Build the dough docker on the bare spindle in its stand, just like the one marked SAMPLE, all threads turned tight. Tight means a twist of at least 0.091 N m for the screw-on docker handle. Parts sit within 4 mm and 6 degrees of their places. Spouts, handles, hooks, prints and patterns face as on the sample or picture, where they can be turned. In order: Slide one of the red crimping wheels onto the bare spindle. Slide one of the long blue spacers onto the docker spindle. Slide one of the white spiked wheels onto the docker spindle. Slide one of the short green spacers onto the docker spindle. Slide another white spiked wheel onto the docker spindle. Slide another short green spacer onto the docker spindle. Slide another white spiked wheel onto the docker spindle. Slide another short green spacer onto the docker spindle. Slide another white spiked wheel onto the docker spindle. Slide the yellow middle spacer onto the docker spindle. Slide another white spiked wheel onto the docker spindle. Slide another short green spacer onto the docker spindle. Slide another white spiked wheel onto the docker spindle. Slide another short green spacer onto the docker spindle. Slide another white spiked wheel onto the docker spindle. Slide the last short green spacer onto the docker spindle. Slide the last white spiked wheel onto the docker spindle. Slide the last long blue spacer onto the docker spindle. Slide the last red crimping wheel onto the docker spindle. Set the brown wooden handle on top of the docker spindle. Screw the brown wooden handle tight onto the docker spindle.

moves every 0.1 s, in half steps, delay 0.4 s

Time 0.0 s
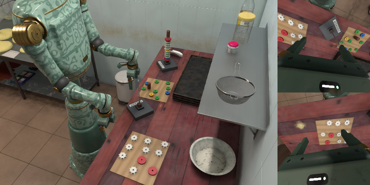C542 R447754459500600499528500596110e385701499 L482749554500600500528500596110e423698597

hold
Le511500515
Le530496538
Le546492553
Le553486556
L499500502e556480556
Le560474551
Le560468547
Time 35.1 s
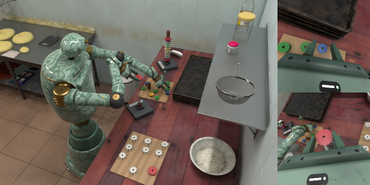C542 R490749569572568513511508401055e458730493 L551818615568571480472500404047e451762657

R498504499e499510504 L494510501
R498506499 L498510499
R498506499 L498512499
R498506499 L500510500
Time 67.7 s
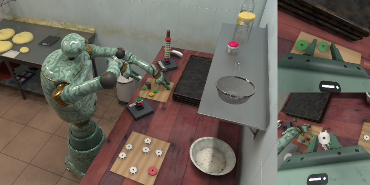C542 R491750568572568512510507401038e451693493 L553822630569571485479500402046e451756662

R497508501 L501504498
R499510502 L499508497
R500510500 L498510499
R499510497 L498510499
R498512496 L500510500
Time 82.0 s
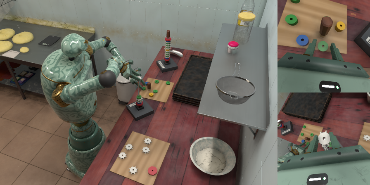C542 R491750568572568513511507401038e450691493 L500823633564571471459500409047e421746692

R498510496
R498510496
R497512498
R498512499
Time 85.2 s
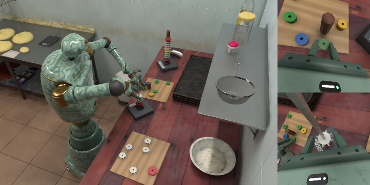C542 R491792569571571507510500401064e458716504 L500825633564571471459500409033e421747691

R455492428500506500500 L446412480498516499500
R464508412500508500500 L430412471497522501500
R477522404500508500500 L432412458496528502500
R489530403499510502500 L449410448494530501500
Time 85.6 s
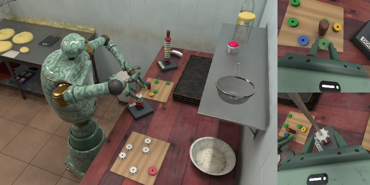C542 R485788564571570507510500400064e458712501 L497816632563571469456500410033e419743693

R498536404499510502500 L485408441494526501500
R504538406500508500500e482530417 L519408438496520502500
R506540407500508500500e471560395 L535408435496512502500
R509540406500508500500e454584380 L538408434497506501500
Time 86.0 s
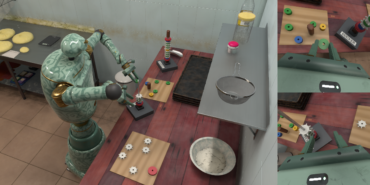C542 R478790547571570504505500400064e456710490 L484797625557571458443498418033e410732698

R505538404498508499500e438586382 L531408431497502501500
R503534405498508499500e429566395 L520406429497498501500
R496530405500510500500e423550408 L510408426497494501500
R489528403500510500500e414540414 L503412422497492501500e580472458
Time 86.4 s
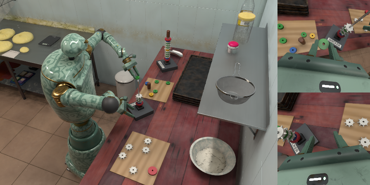C542 R479798527570571499498501400064e452718472 L488779613551570450433495426033e414730697

R482522403501508498500e406528418 L496420414497492501500
R476520405499508497500e405522430 L492428409497492501500
R469526411500508500500e407518441 L489448410497492501500
R470534421500506500500 L493468415
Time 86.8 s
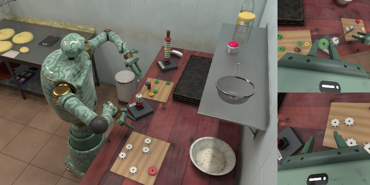C542 R479805508570571494492500400064e438732449 L491760598551569450435493425033e429729691

R477542442500504500500 L496490429498496499500
R484544467e466522489 L498502447
R491538484500502500500 L498510472
R496526495 L498512492
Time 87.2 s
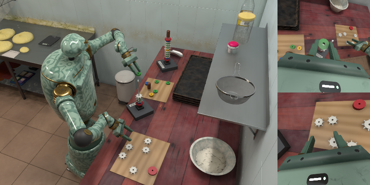C542 R473810488570571491487500401064e419737434 L489747579554569451439492421033e446722678

R499512502
R499504502
L499500502
hold
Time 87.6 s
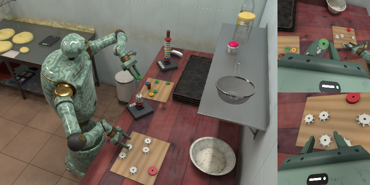C542 R470819482570571489485500401064e410741431 L489747570554569452440492420033e455720668

hold
R500504500 L500502500
R500508500
R499510502 L498502499
R499510502 L498502499
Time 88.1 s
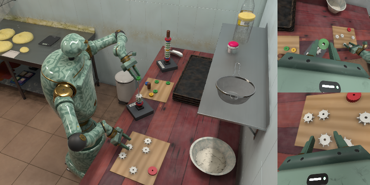C542 R470820482570571489485500401064e411742431 L489748570554568452440492421033e455721668

R499512502 L497504501
R500512500 L499504502
R500512500 L500502500
R499510502 L500502500
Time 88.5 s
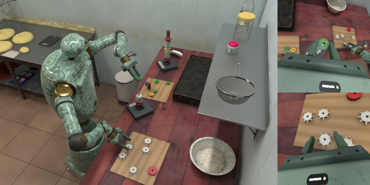C542 R470822482570571489485500401064e411742432 L489749570554569452440492421033e455721668

R499510502 L500506500
R500510500 L499510502
R500512500 L499510502
R500510500 L499510502
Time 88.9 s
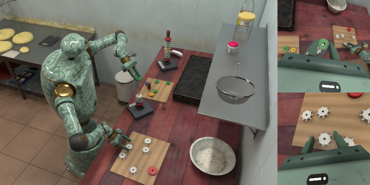C542 R470824482570571489485500401064e412744433 L489749570554569452440492421033e455722668

R500506500 L501512503
L501512503
L499510502
L497510501
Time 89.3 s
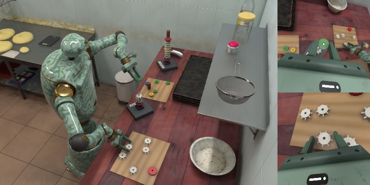C542 R470827482570571489485500401064e413745433 L489752570554569452440492421033e455723668

L497508501
hold
hold
R499500502500500500471 L498508499504500501500
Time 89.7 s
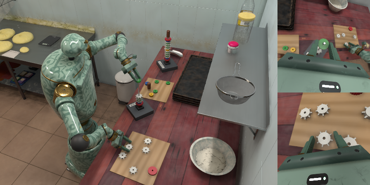C542 R470827482570571489485500401064e413746433 L489754571554569452440492421033e454725669

L499522497508500498500
L498542496511500498500
L497558498511500495500
L497574498507500497500
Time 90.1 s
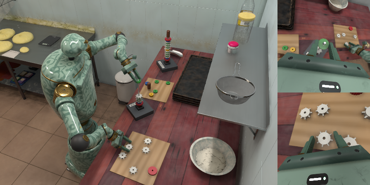C542 R470827482570571489485500401064e413746433 L489755571554569452440492420033e454725669

R498498499500500500496 L497584501
L499584502
L497576501
R500500500 L497562501
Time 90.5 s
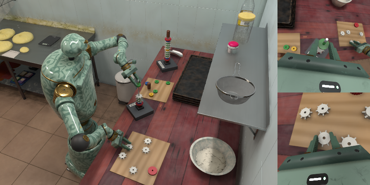C542 R470827482570571489485500401038e413746434 L489767570556571457440499420033e456731666

L497548501
L497530501
L499516502
L499506502
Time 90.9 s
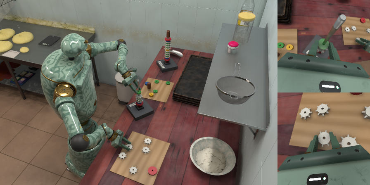C542 R470827482570571489485500401038e413746433 L489782570556571457440499420033e455739665

L499504502500500500513
hold
L500500500
hold
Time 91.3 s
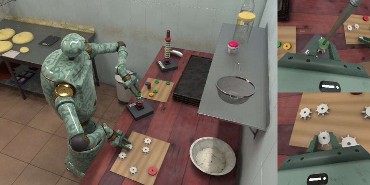C542 R470827482570571489485500401038e413746433 L489787570556571457440499420033e454744665

hold
hold
R502480501 L493488507
R502458504 L486478517500502500500
R510434514 L483472535500504500500
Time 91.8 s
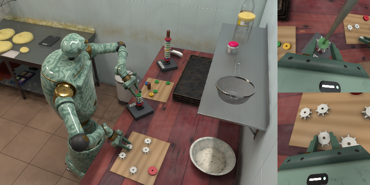C542 R470827482570571489485500401038e413746433 L489788570556571457440499420046e454744665

R520418528 L488478553500506500500
R534412546501496498500e532468510 L511496566500502500500
R543416561501494498500 L533514572500496500500
R548422572501494498500 L547528569500484500500
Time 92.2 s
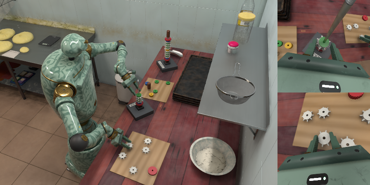C542 R471820483570571490485500401038e412742432 L487784574555571457439499421046e452742670

R549426577501494498500 L553534564500476500500
R542426580503494499500 L553540556500472500500
R534422582504492498500 L552542551501470498500
R524418582504492498500e557458547 L550548547503470499500
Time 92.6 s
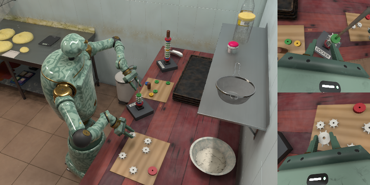C542 R479803495571570492488501401038e421736436 L492786587557571458442499419046e443740680

R515416581501492498500e557450554 L549550546502470501500
R509412579501492498500 L547554547500470500500
R503412580503492499500 L543558547501470498500
R498412581503492499500 L538562541501474498500
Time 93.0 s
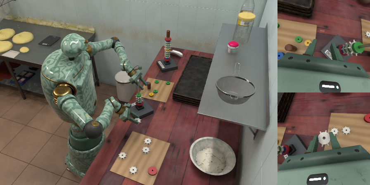C542 R487787511572570498493503400038e434730445 L503795598564571471459500409046e441743680

R494416583503492499500 L529566532501480498500
R491420586504492498500 L518562523501488498500
R489424590504490498500 L508552510500494500500
R490432595501490498500 L502536504
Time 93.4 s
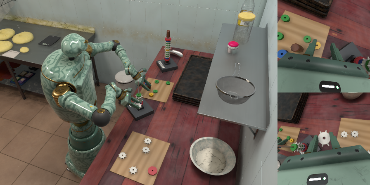C542 R488771526572569502498504400038e442721453 L512805607568571484477500403046e442747678

R495442599503490499500 L499524502500498500500
R503460597503492499500 L499510502
R509476589503494499500
R515494569501496498500
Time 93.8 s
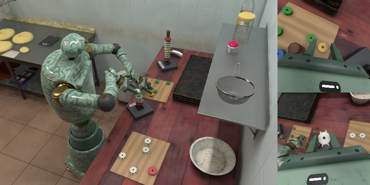C542 R487755544572569508505506400038e449709467 L516818611570571489485500401046e442753675

R517504549
R512512525501498498500
R504512508
R500508500
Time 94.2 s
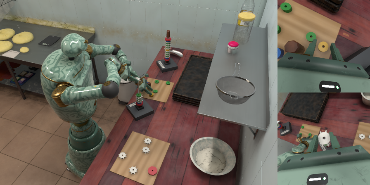C542 R488747564572569512509507401038e453702484 L516820611570571490486500401046e442755674

hold
hold
hold
R498502499 L499502497
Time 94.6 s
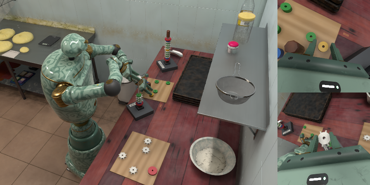C542 R491750568572568513510507401038e455704490 L516820611570571490485500401046e442755674

R500508500 L499506497
R500510500 L499508497
R500508500 L498510499
R497506501 L498510499
R498506499 L498510499
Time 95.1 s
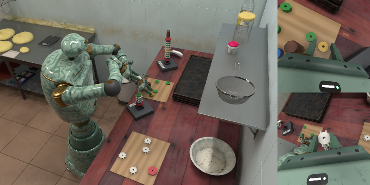C542 R491750568572568513510507401038e455705490 L516820611570571490486500401046e442755674

R498506499 L498510499
R498506499 L498510499
R498504499 L500510500
R498504499 L500510500
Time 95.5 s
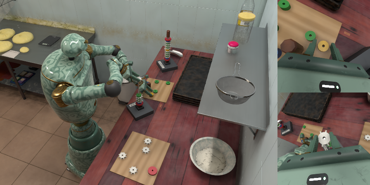C542 R491752568572568513510507401038e455706491 L516823611570571490485500401046e442757673

R498506496 L498508499
R498510496
R498512499
R498512499
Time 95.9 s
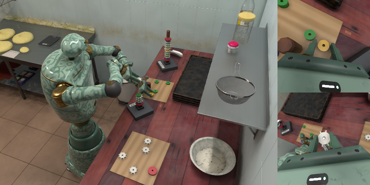C542 R491753568572568513510507401038e456706490 L516825611570571490485500401046e442758673

R498508499
R498504499
hold
hold
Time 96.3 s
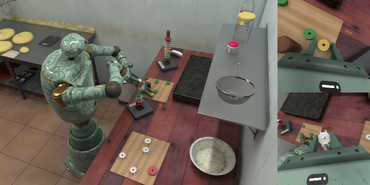C542 R491756568572568513510507401038e456708490 L516826610570571490485500401046e442758672

R501512503496500502500 L499498502500500500484
R499528504491500503500
R499554504488500504500 L500500500
R501576503491500503500
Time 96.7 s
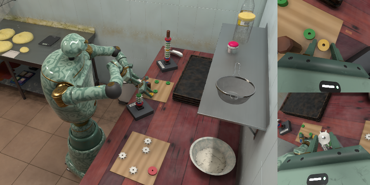C542 R490757568572568513510507401038e456708490 L516826610570571490485500401046e442758672

R499592502
R500592500 L498500499500500500496
R498580499
R497562501
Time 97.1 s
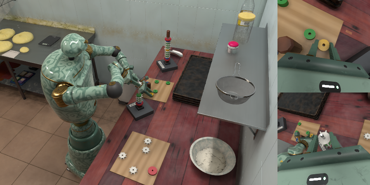C542 R491765568571570508510501401038e457711493 L516826611570571490485500401034e442758672

R497538501 L500500500
R498520499
R500506500
R500502500500500500526
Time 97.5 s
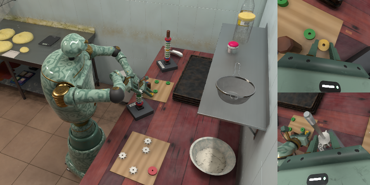C542 R491783568570571507510500401038e458722496 L516826610570571490485500401034e442758672

hold
hold
hold
hold
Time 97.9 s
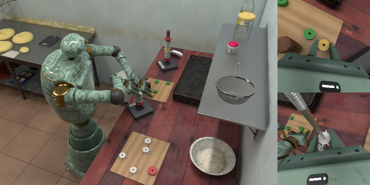C542 R491787568570571507510500401040e459726497 L516826610570571490485500401034e442758672

hold
R486486495 L500482500
R471474485500504500500 L498462499
R457474460500512500500 L495434494500502500500e503464517
R452486433500520500500 L489416488500506500500e502456521
R467506407500528500500 L482404480498510499500e501452523
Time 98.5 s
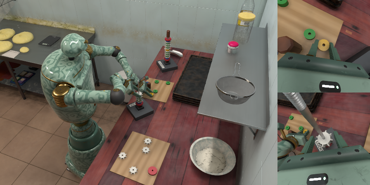C542 R491787568570571507510500401064e459726497 L516826610570571490485500401034e442758672

R490528388500532500500 L473400472498514499500e498456520
R514542385497534501500 L466400464497516501500
R530548387497534501500 L461400458497518501500
R539548391500532500500 L456404458497520501500
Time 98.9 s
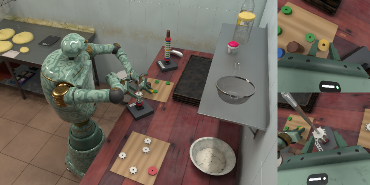C542 R483783561571571503503501400064e458721493 L515814609570571488484500401034e442752675

R541548392500532500500 L456404458497522501500
R541550395500532500500 L456404458497522501500
R540550396500532500500 L456404458497522501500
R540550396500530500500 L455404459497522501500
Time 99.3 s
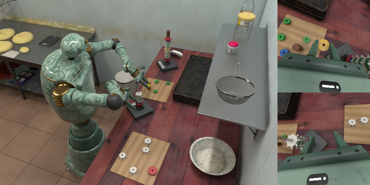C542 R485791536569571484477500403064e455724477 L507791601568570478471498404034e442741680

R539552398500530500500 L454404458497522501500
R536558406500528500500 L452406460497520501500
R532564418500524500500 L455412459497518501500
R524566441500518500500 L461428461499516502500
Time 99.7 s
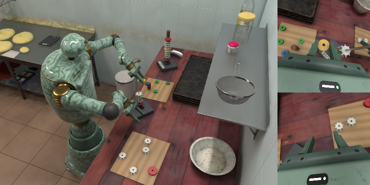C542 R492801516564571471458501409064e451729469 L498774594564570468459497409034e443735681

R512560465500510500500 L472446463500514500500
R506546485500504500500 L486468468498510499500
R501530496 L495486475
R499514502 L500496486499502502500
